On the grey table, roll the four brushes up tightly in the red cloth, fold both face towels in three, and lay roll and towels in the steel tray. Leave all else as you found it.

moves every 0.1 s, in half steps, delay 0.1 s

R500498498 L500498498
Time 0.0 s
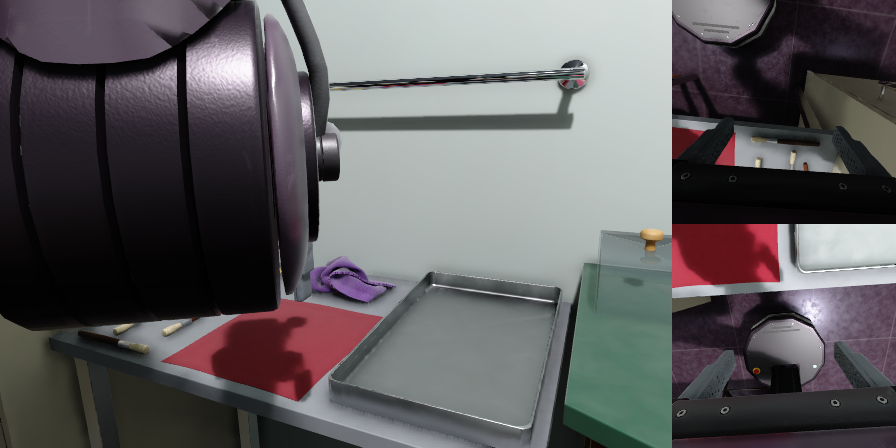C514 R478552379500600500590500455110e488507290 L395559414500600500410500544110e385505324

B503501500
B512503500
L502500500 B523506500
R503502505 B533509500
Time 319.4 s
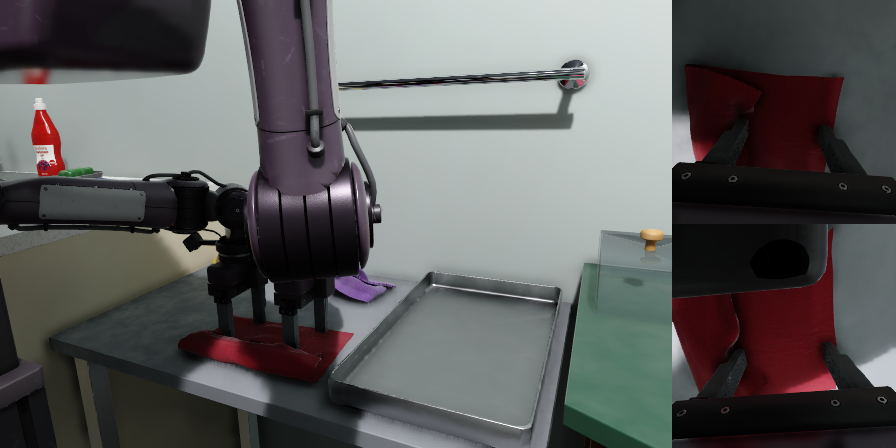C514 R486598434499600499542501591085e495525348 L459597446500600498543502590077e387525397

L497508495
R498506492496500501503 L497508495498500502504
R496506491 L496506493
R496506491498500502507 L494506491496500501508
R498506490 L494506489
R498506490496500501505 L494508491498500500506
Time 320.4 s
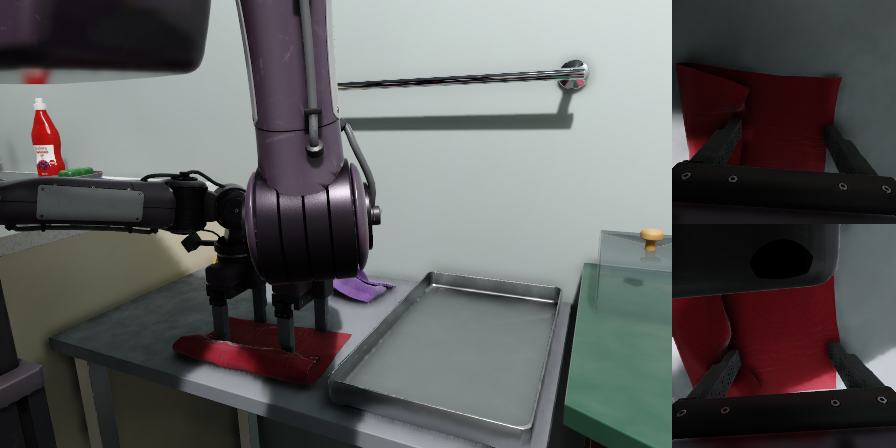C514 R486598433499600499542501591099e495525346 L459597445499600498542502591092e386525397

R495506489 L494506491
R495506489498500500505 L496506491500500500504
R496506491 L496506491
R498506490
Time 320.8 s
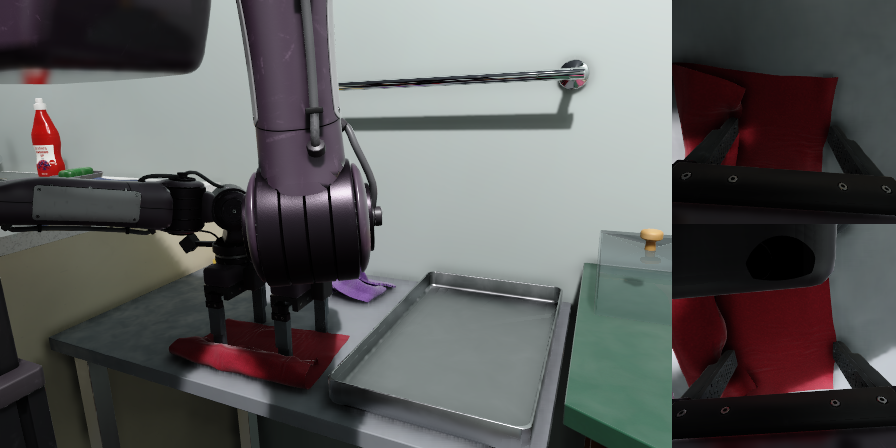C514 R485598432499600499542501591107e495525346 L458597444500600498542502591100e385525396

hold
L497506495
hold
hold
R496506493500500500490 L497506495502500500497
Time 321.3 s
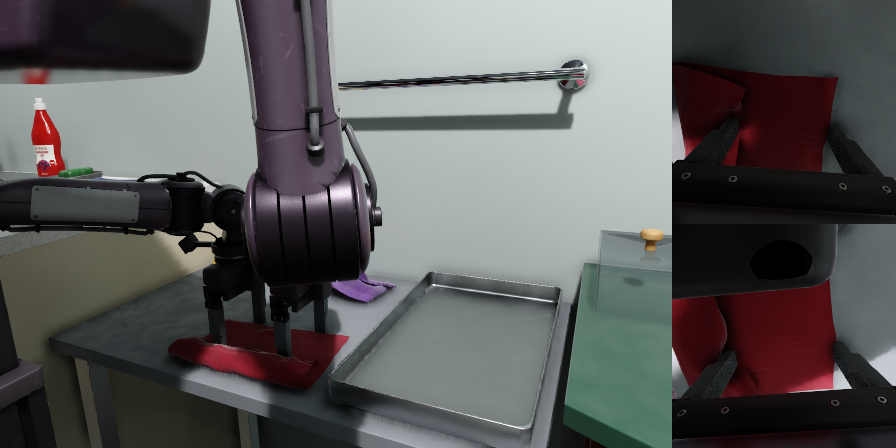C514 R485598431499600499542501591107e495525345 L458597444500600498542502591100e385525396

R495504489504500499500 L494504493506500499500
R495504485504500499490 L494504491507500496490
R492506483 L493504487503500497486
R493506485502498498477 L493506487502500500483
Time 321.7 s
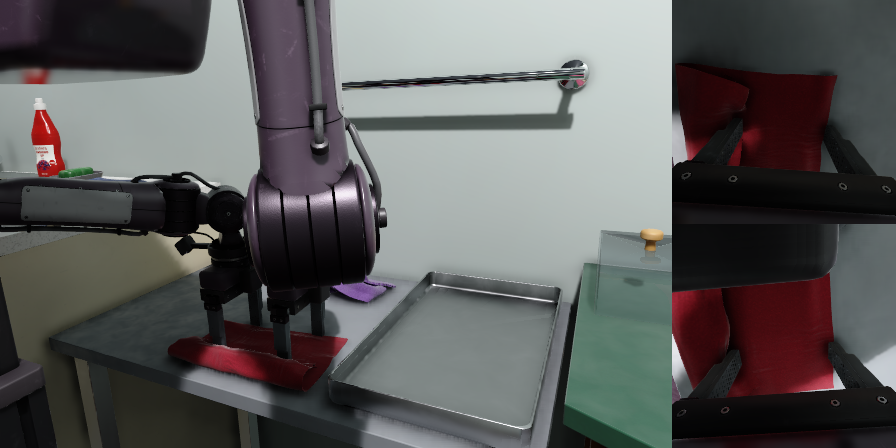C514 R484598429499600500543500590097e496525343 L457597442501600501543499590086e382525396

R493506485502498498500 L493506487
R493506485502500500465 L494506489504500499490
R492506483 L493506485502500500490
R494506483504500499460 L493506485502498498490
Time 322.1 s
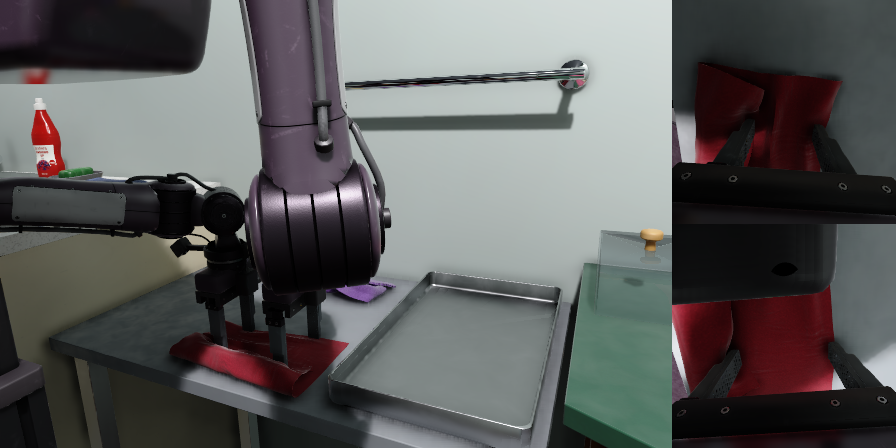C514 R483598427499600500542500591095e497525341 L456597440500600501543499590063e380525395

R495504485504500499490 L492506483502500498490
R495506489502500498490 L494506491504500499496
R499504496502500498490 L496506493502500500500
R500506498500500500500 L497508497498500500500
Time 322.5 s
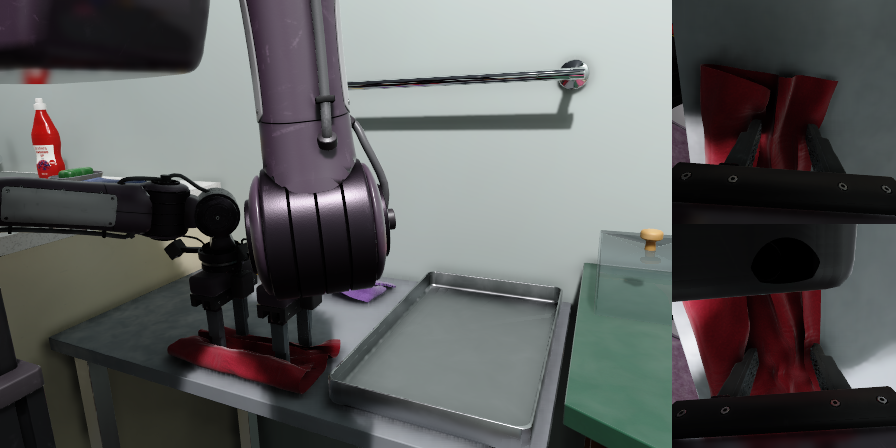C514 R482598424500600501542499591065e497525338 L455597438501600502543498590049e377524395

R499506496497500503500 L497508497495500503500
R499506496495500503500 L497508497493500504500
R499506496493500504500 L497506497493500504500
R500506500493500504500 L498506500493500504500
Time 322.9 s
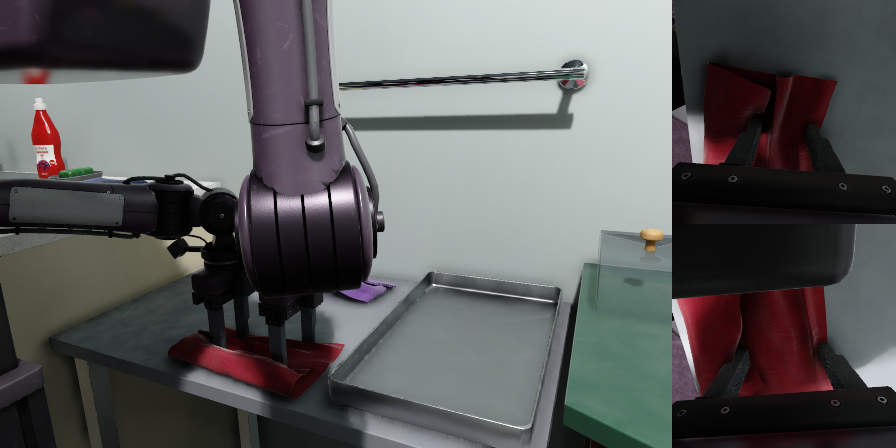C514 R482597425498600498542503591077e495525339 L455597438499600497543503590049e380525393

R503506505 L501508506
R506508509496498501478 L505508511
R504506509 L505508513
R504506509 L503508514
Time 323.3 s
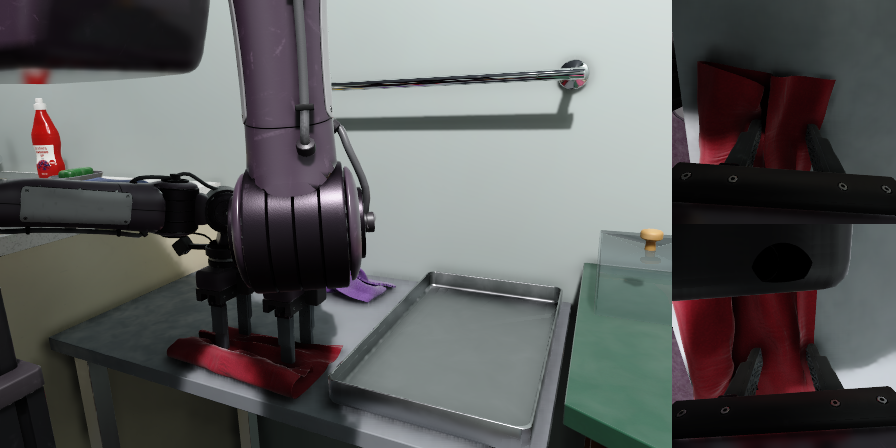C514 R483597427498600496542504591048e494525342 L456597439498600496543505590049e383525393

R507506513 L503506514
R507506515 L505506513
R507506513 L505508515
R506506509 L505508511
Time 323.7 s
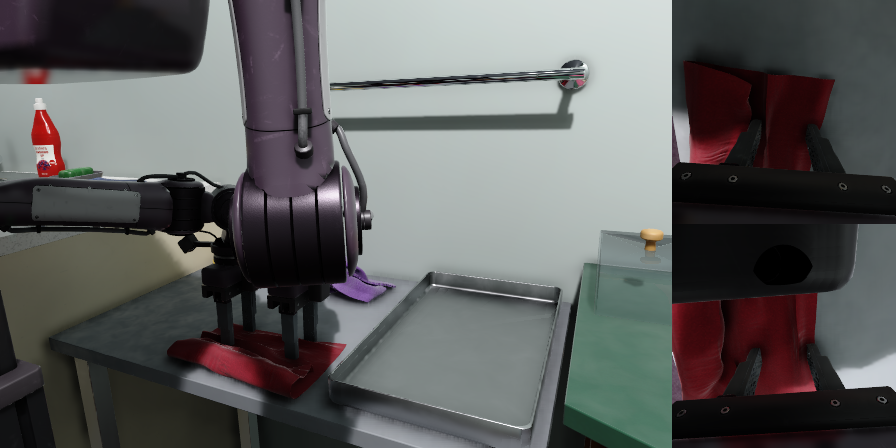C514 R484597430498600496542505591050e493525345 L457597443498600496543505590049e386525395

hold
hold
hold
R500506502 L498508502
R504506509 L502506508
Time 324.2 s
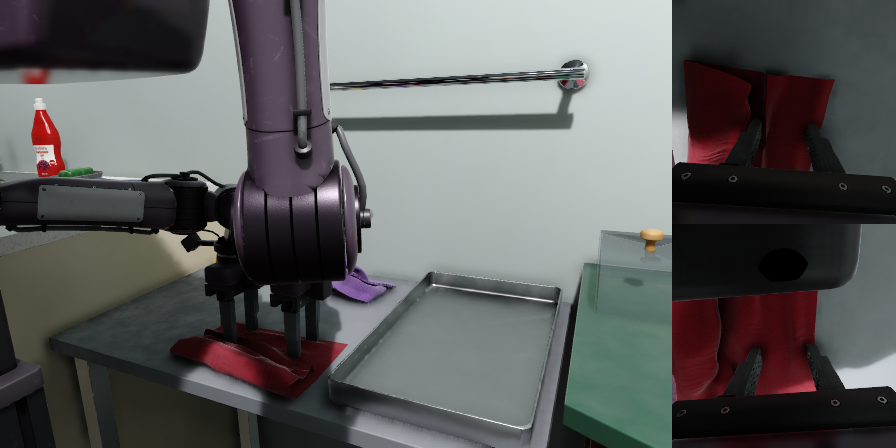C514 R485597431498600496542505591050e493525346 L458597444498600496543505590049e387525396

R507506515 L505506513
R510506516 L505506515
R509506514 L505506515
R509506514 L505508513
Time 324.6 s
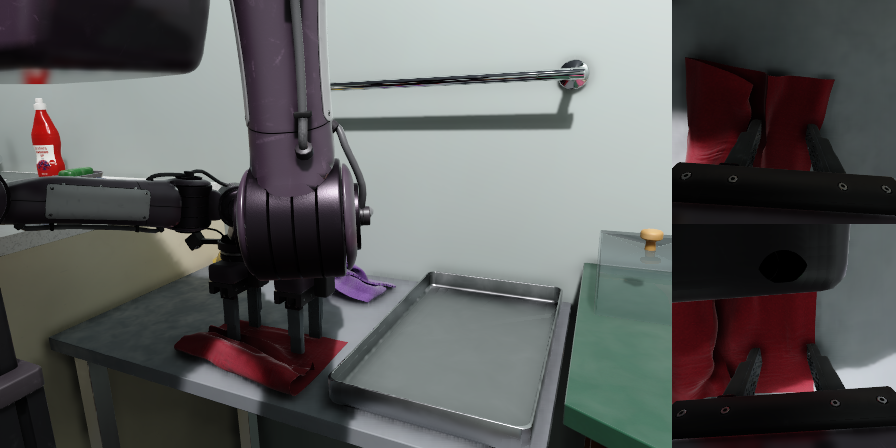C514 R486597434498600496542505591050e493525349 L459597446498600495543505590049e389525397

R507506515 L507508513
R508506517 L507506513
R508506517 L507506515
R510506516 L505506515
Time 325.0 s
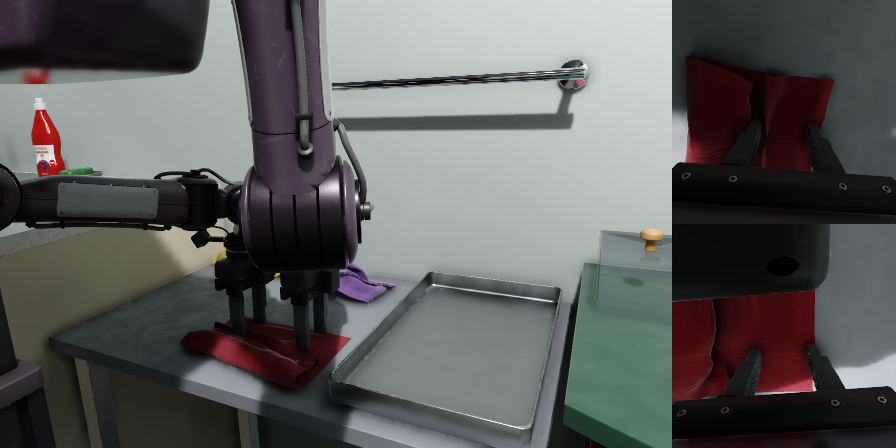C514 R488597437498600496542505591050e494525353 L461597449498600496543505590049e391525400

R509506514 L505508513
R509506514 L505508513
R509506514 L505506515
R510506516 L505508515
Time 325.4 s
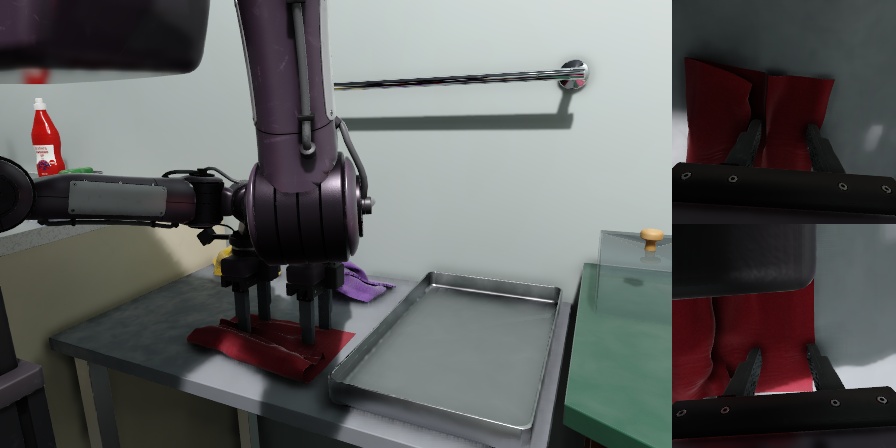C514 R490597441498600496542505591050e494525357 L462597453498600496543505590049e394525402

R507506513 L504508509
L501508504
hold
hold
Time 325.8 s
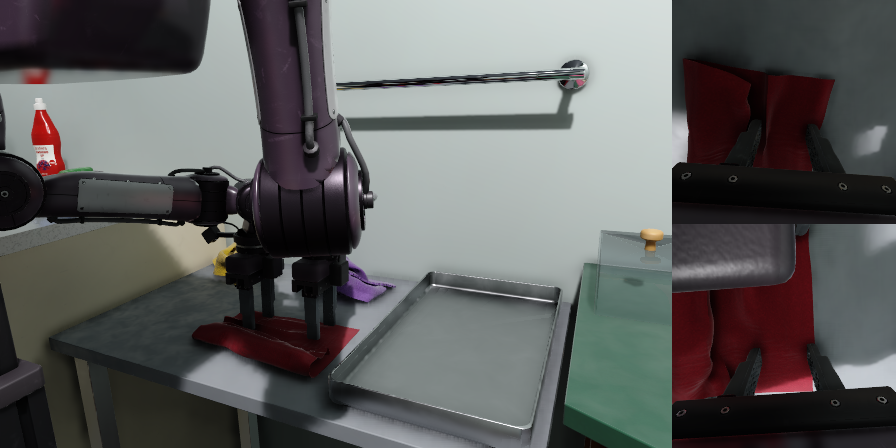C514 R492597444498600496542505591050e495524360 L464597456498600496543505590049e396525404

hold
L497506497
R500500498 L497500497
R499496496 L497496497
L500494498
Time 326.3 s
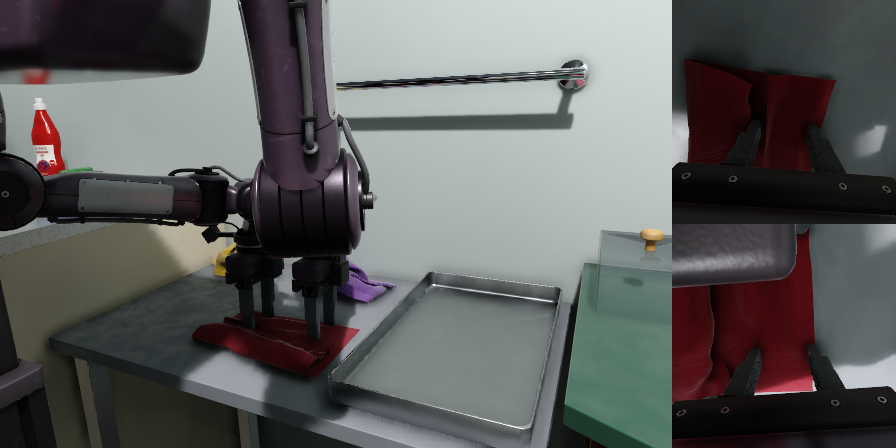C514 R492597444498600495542505591050e495525360 L463597456498600495543505590049e396525404

R497496497
hold
hold
R499484496502504500500 L500486498502502500500
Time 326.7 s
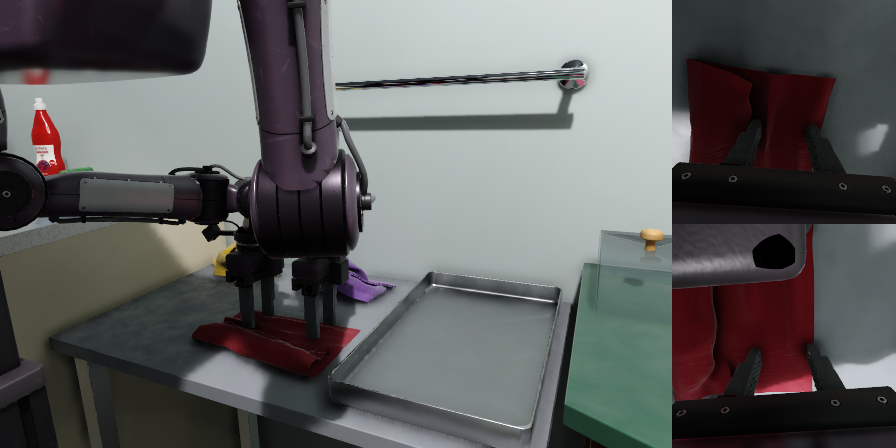C514 R492597444497600495542506591050e494525359 L464596456498600495543506590049e396525403

R498472492503506497508 L500474500504504499508
R493478477 L499480496
R488492462502502500500 L496492491502500500500
R485498460 L495498489
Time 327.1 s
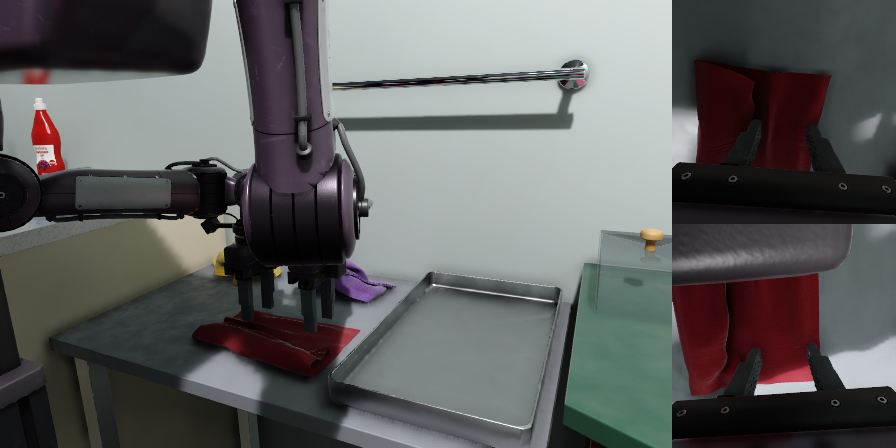C514 R491593441498600497544504590050e493525355 L464593455498600497544504590049e395525402

R486500464 L495500489
R491502479 L496502493
R496504493 L497504497
R500508498 L500508500
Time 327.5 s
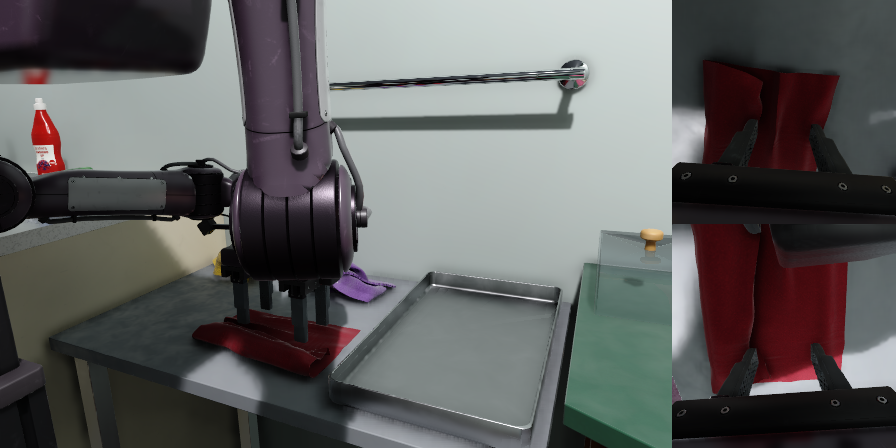C514 R488593435498600497545503589058e493526348 L463593453498600497544504590057e393525401

R500512498 L500512500
R500516498 L498516498
R500516498 L498516498
R500510498 L498510498
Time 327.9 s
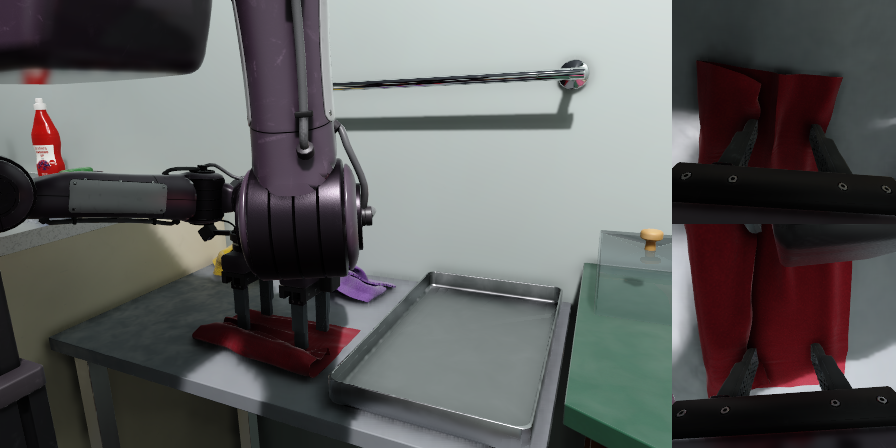C514 R488596435498600497545503589058e493525349 L463596453498600497544504590057e393525402

hold
L500500498
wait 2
R500502498 L500502498
R500506498 L500504498
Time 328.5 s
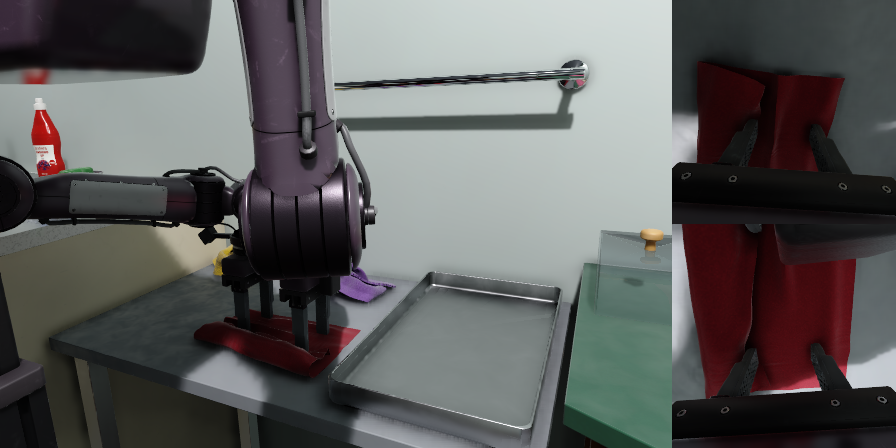C514 R488597435498600497545503589058e494525349 L463597454498600497544504590057e393525402

R500506498 L498506498
R500506498 L498508498
hold
R500506498
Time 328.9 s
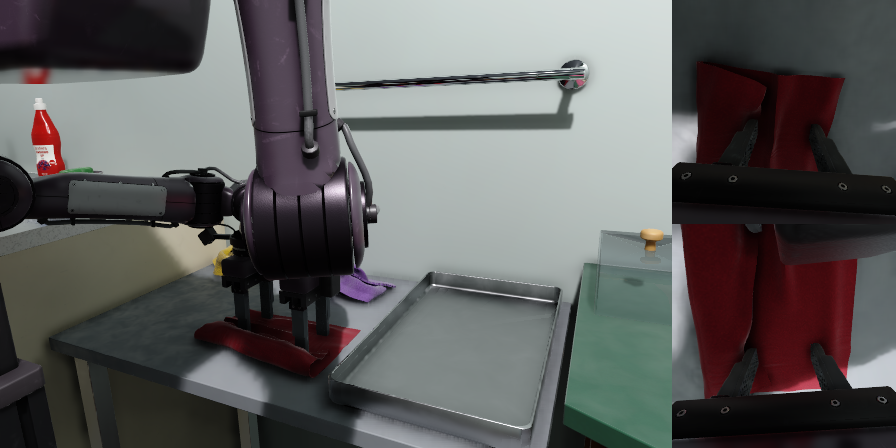C514 R488598435498600498545503589058e495525349 L463597454499600498544503590057e393525403

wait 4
L498506498
L497506497498500500505
L497506495
R497506497498500500503 L496506493498500500510
R497506495 L494506491
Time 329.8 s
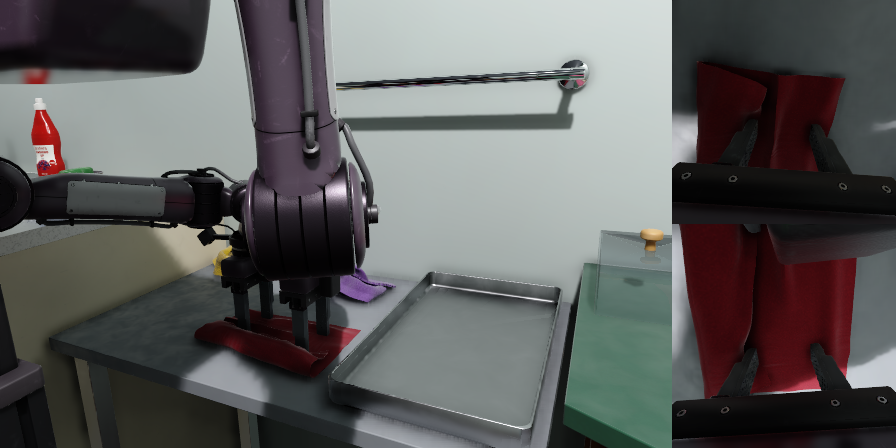C514 R488598435499600498545502589058e495525349 L463597453499600498544502590059e393525403

R497506495498500500505 L494508491498500502505
L494506491
R496506493498500500505 L494506491498500500505
L494508491
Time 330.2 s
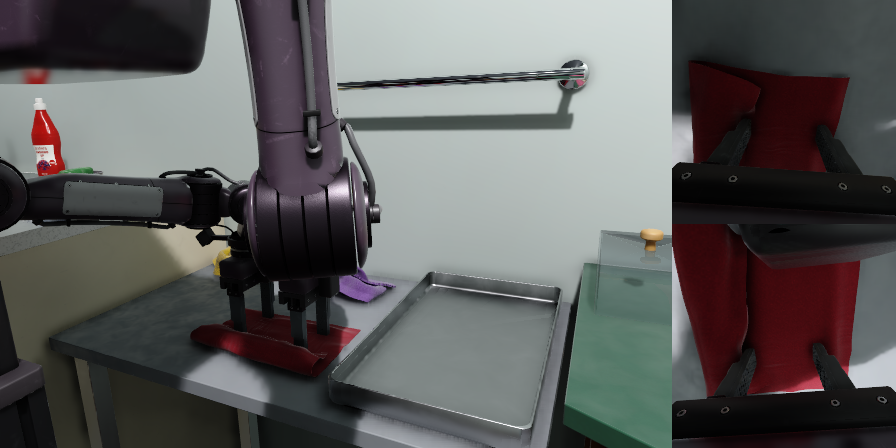C514 R488598435499600498545502589063e495525349 L462597453499600498544502590071e392525402

L494508491498500502505
R496508493 L494508489
R496508493496500501504 L494508489498500500506
L494508489
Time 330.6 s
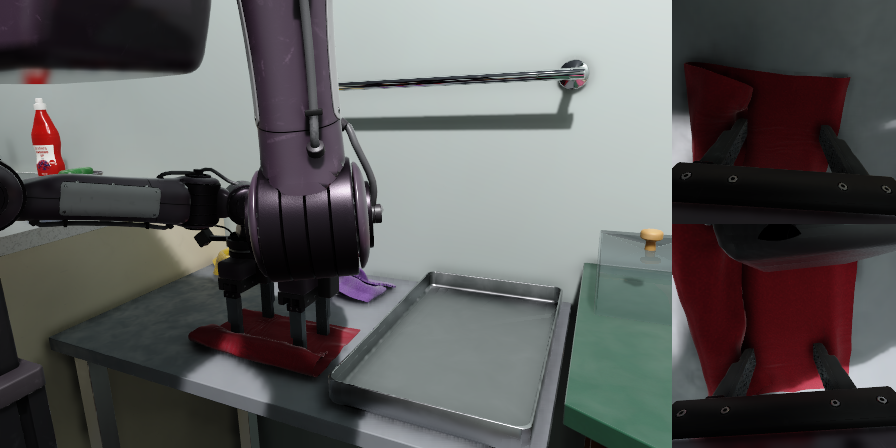C514 R488598434499600499545502589066e495525348 L462597452499600498544502590084e391525401

R498508492 L494508491498500500506
L494508491
R498506492 L494508491
L494508491
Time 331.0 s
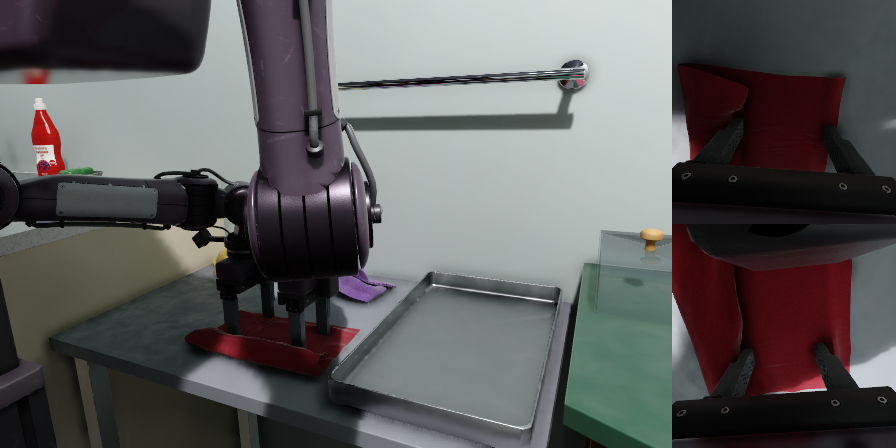C514 R488598434499600498545502589067e495525348 L461597451500600498544502590089e390525401

R498506492498500500503
R499506494498500500503
R499506494497500503503
hold
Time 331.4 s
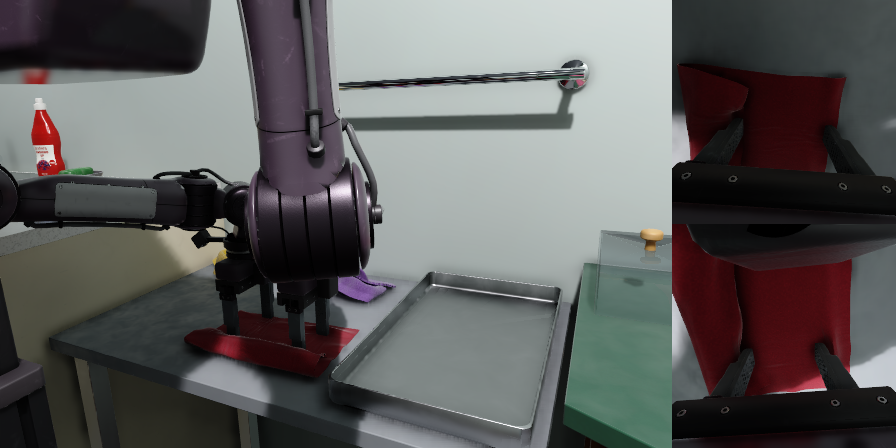C514 R488598434499600499545502589068e495525348 L461597450500600498544502590089e390525400

R499506496498500500500
hold
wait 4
R499508494 L497506495498500502500
hold
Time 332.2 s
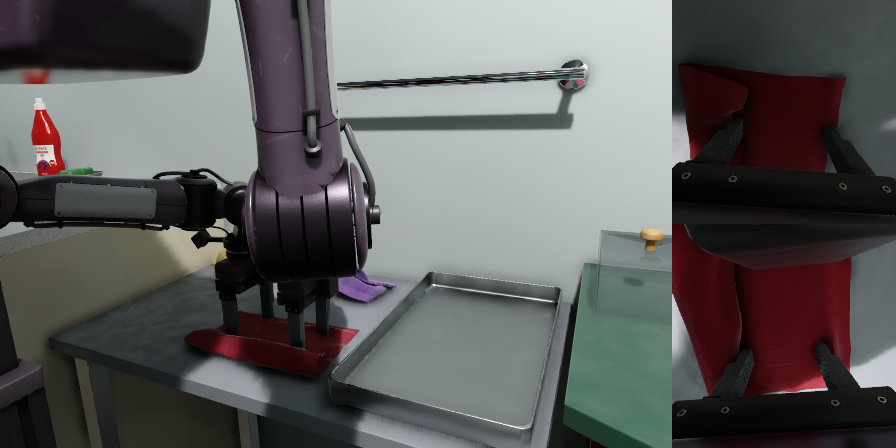C514 R488598434499600498545502590069e495525348 L461597450500600498544502590089e390525400

L497508497
R499508494496500501504 L497508495498502500505
R496508493 L494508493
R496510491498500500508 L494508493498500502509
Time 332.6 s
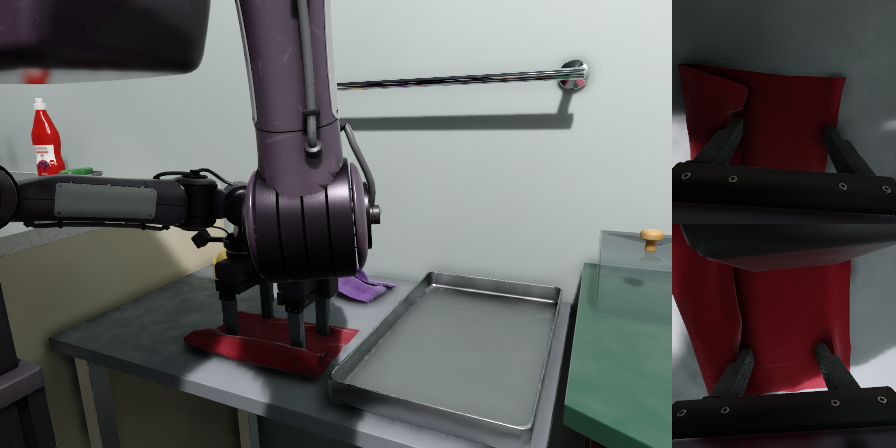C514 R488598434499600498545502590069e495525348 L461597450499600498544502590089e390525400

L494508491
R495508489496500501512 L494508491498500500512
L494508491
R498506490496500501514 L494508491498500502505
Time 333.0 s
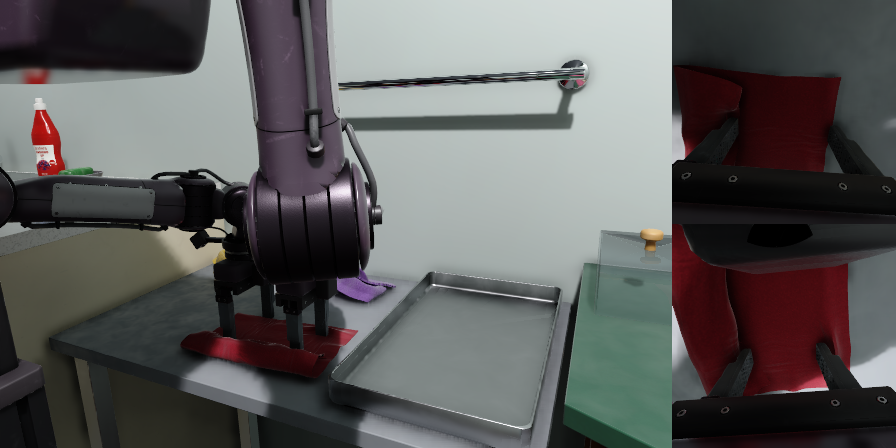C514 R487598433499600499545502590070e495525347 L461597449500600498544502590100e389525400

R497506488 L494508491
R498508492 L494508493
hold
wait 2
R498502492 L495502495
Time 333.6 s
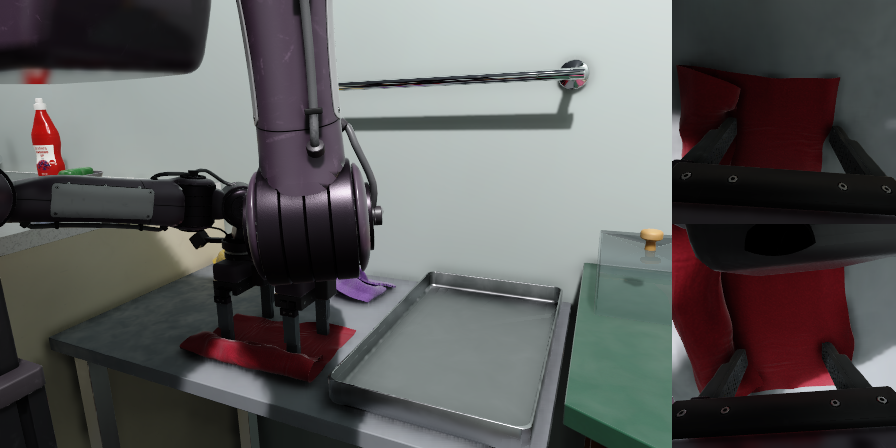C514 R487598433499600498544502590083e495525346 L461597449499600498544502590103e389525400

R498496492 L495496495
R499490496 L498490498
R500486500 L500488498
L500490498
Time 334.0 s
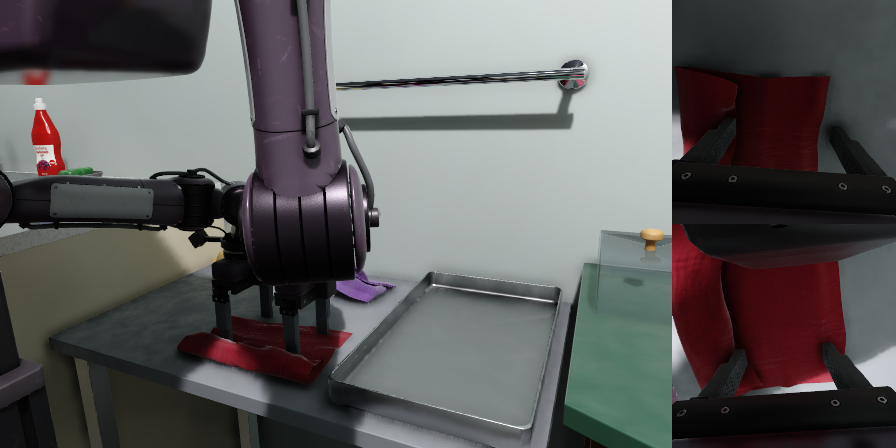C514 R487597432499600497545503590084e494526346 L460597448498600497544503590105e389526399

hold
hold
L500500500
hold
hold
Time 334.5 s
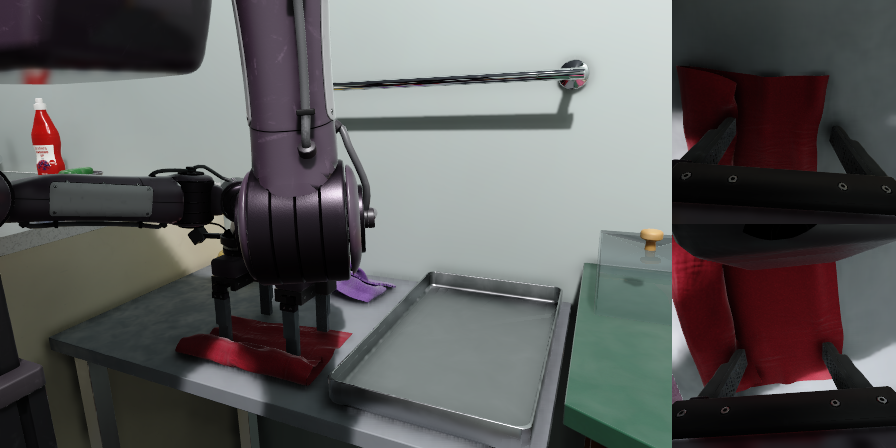C514 R487596432499600497544503589084e494525346 L460595448498600497544503590105e389525399

R494478499502500500516 L501480494500500498495
R490460502 L503462487
R490460502502500500500 L500462484502502500500
R492470500502500500460 L496472482502502500460
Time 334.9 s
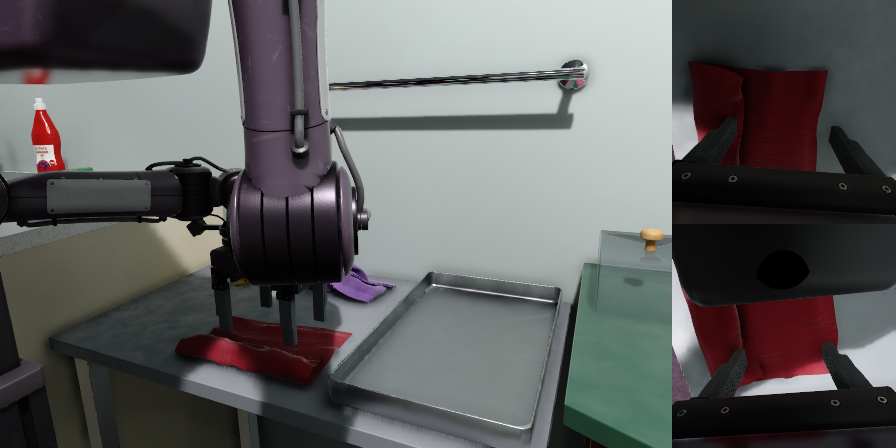C514 R486590433499600498544502590084e492525345 L461590447499600497544503590100e389525396

R492482493502500500460 L494482481502500500460
R493490487502500500460 L491488479502500500460
R491494477502500500460 L489494476502500500460
R486494472502500500460 L486494474500500500460
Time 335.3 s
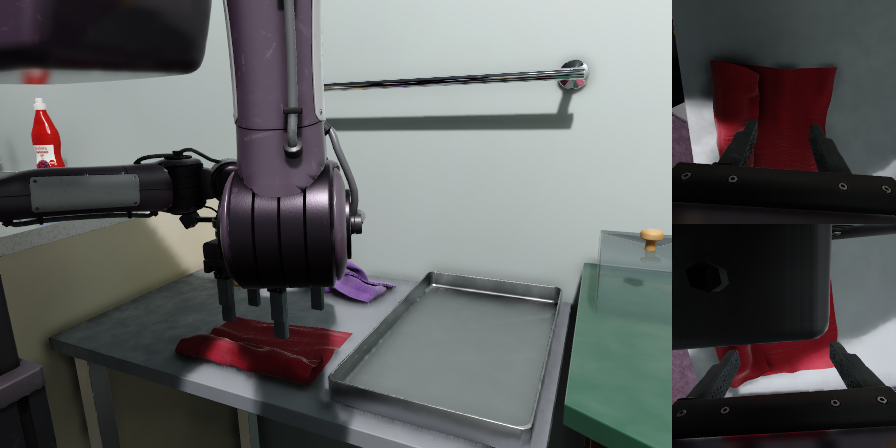C514 R484587431499600500545501590093e491525343 L459587443500600499545501589050e386525394

R483496471502500500460 L486496472500500500460
R485498470500500500460 L488498474502500500472
R488500474500500500460 L488500474
R489500476500500500460 L489500478
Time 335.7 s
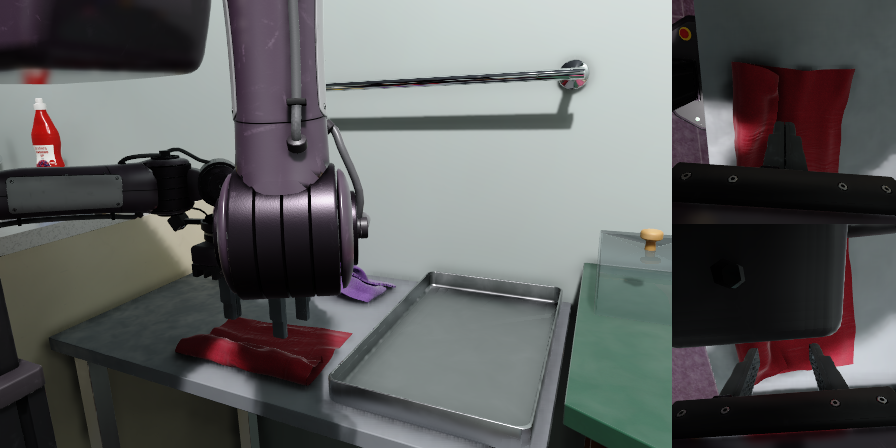C514 R482586425499600500545500590055e492525337 L457586438500600500545500589000e381525391

R489502478500500500460 L489502480
R489504480 L489504480
R489506480 L489506480
R490506482 L489506480
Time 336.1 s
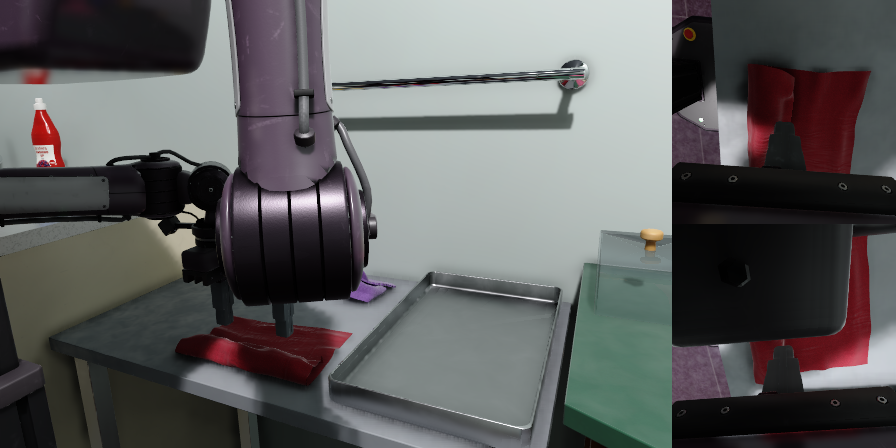C514 R479587420499600500545500590000e493524333 L454587433500600500544500590000e377524390

R494504489
hold
R500500498 L500500500
hold
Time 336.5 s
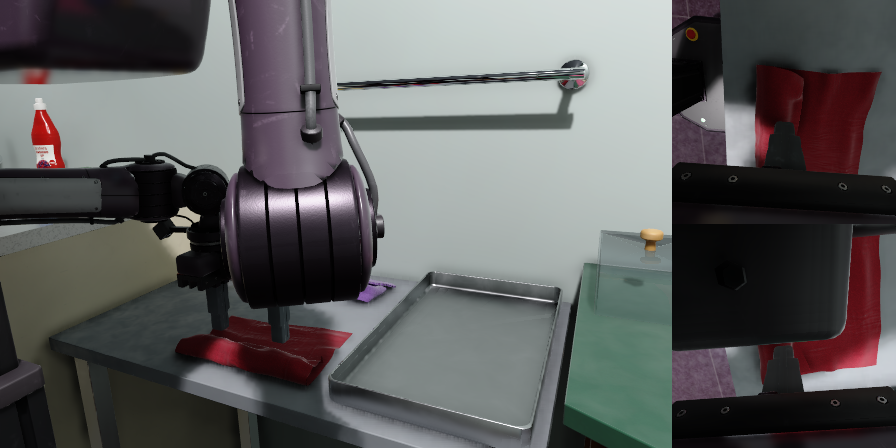C514 R478588419499600500545500590000e494524331 L453587431500600500545500590000e375523389

R500500498 L500500498
R499504496 L499504496
R499510496500500498500 L497510497
R499514496 L497514497
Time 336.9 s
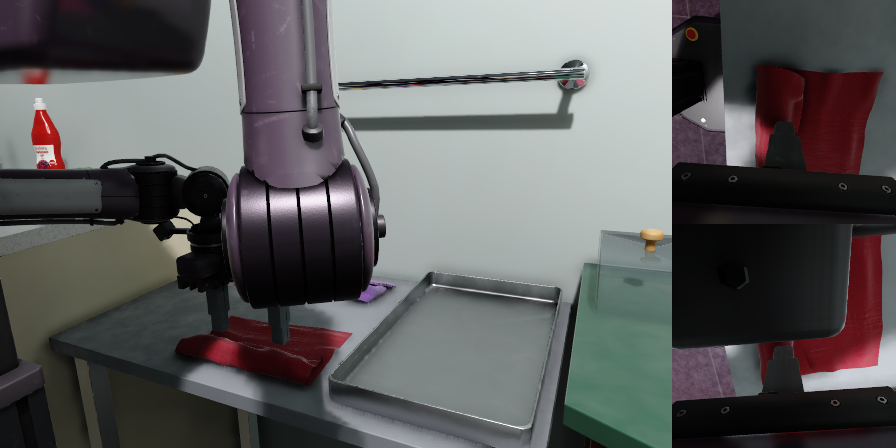C514 R478588418499600500545500590000e495524331 L453588431500600500545500590000e375523389

R501512496 L499514494
R499506496
hold
hold
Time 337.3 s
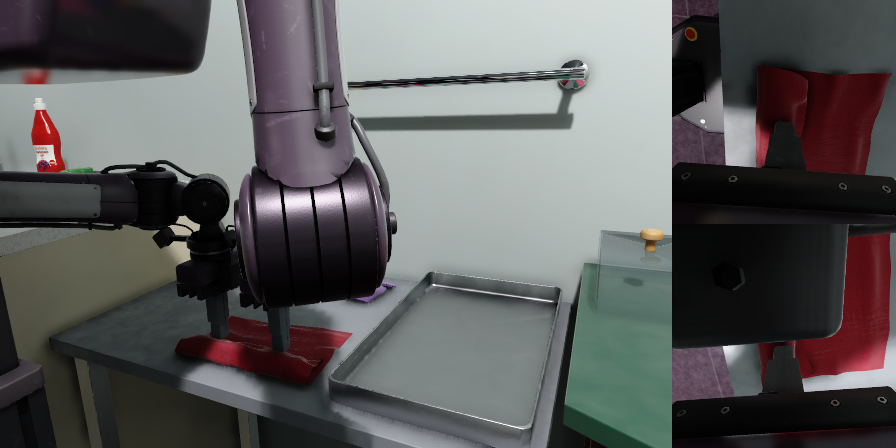C514 R478591418500600500544500590000e497524331 L453591430500600500545500590000e374523390

hold
R500500500
L500502498
R500502498
R500502498 L498502500
R500502498
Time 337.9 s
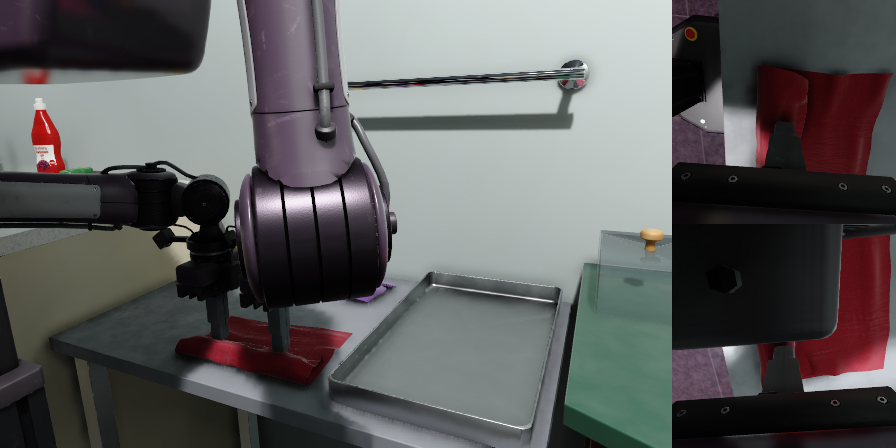C514 R478591418500600500545500590000e497524332 L453591430500600500545500590000e374523390

L500502498
R500502498 L500502498
L500502498
R500502498 L500502498
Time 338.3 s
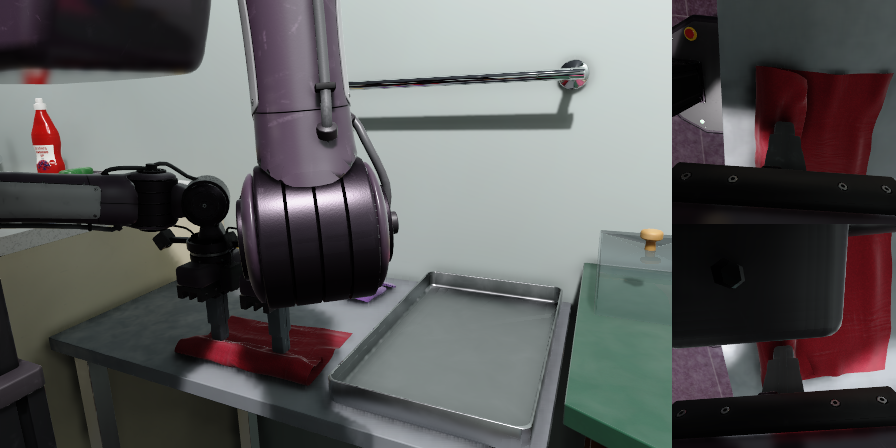C514 R478591418500600500545500590000e497524332 L453591430500600500545500590000e374523390

R500502498 L500502498
R500502498 L498502498
L498502498
hold
